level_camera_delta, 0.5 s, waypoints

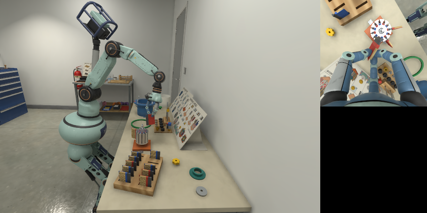R -35 387 950, -16 96 -21, -39 13 91, 3, tips 0 -13 146, 6 4 144, -6 4 144. Base. Camera 612, 2 33 95, 100 -5 0

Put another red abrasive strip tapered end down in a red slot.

R496536515503477508497t500517491i495488494m505487494 B500500500
